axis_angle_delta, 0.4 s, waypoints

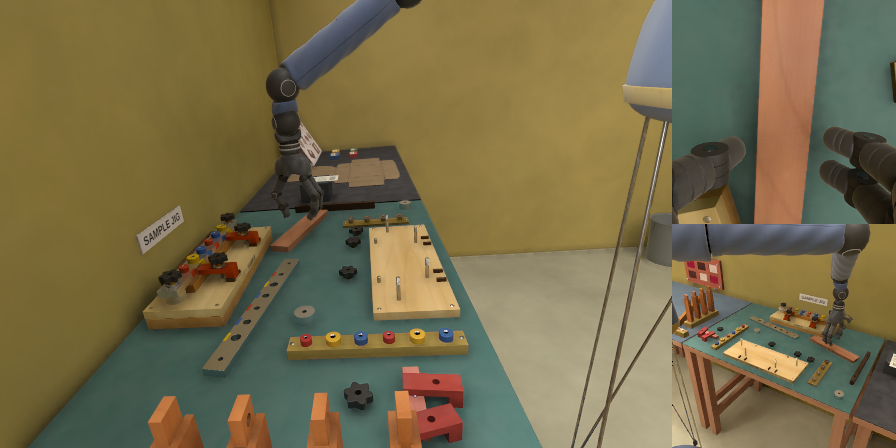R 856 -435 67, -1 0 -100, -99 16 1, 63, tips 0 -44 177, 15 42 178, -15 42 178. Camera 511 585 426, 21 -91 -36, -98 -19 -9

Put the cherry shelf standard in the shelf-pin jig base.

position: 0.0 -0.1 -1.0; rotation: -0.32 -0.89 -0.34 0.4; gripper: 6.4; thumb: 0.0 0.0 0.0; index: 0.0 0.0 0.0; middle: 0.0 0.0 0.0
